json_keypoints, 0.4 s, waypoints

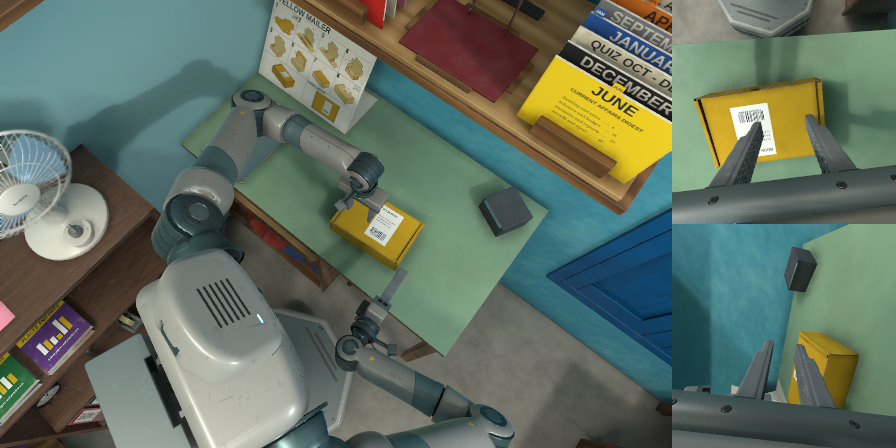R 464 14 187, 88 40 -26, -24 -11 -96, 30. L 477 236 177, 1 0 -100, -41 91 0, 60. Base. Camera 166 -136 1369, 18 30 -94, 86 -52 0
{"right": {"points": [358.7, -33.5, 218.6, 470.1, 17.1, 211.3, 458.0, 11.7, 162.8]}, "left": {"points": [476.3, 236.2, 297.1, 461.1, 272.8, 177.1, 493.7, 200.0, 177.2]}, "base": [0.0, 0.0, 0.000]}

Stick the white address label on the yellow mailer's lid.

{"right": {"points": [358.6, -33.0, 218.9, 470.1, 17.5, 211.5, 458.0, 12.2, 163.1]}, "left": {"points": [451.1, 281.6, 327.2, 435.0, 318.4, 207.3, 467.5, 245.6, 207.0]}, "base": [-0.1, -0.1, 0.000]}
